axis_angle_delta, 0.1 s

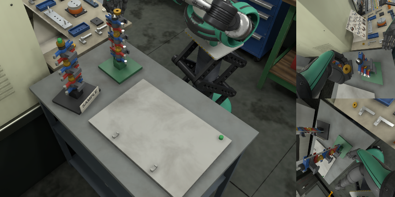R 404 -235 247, -2 99 -17, 40 -15 -90, 96, tips 15 -12 123, 21 106 124, 4 106 125, -13 107 122, -28 104 102. L 510 -40 381, -2 1 -100, -75 66 2, 26, tips 16 -25 125, 24 -66 125, 7 -67 125, -10 -43 56, -22 -41 51. Base. Camera 918 925 1079, -31 -55 -77, -86 50 -1

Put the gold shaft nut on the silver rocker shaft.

right position: 0.0 0.0 0.0; thumb: 0.0 0.0 0.0; ring: 0.0 0.0 0.0; little: 0.0 0.0 0.0
left position: 0.8 -3.7 -0.5; rotation: -0.45 -0.87 0.20 0.3; gripper: 1.2; thumb: 0.1 -1.5 -0.3; index: -0.1 0.8 -0.2; middle: 0.0 0.7 -0.2; ring: 0.0 -0.1 0.0; little: 0.0 0.0 0.0
base: 0.0 0.0 0.0
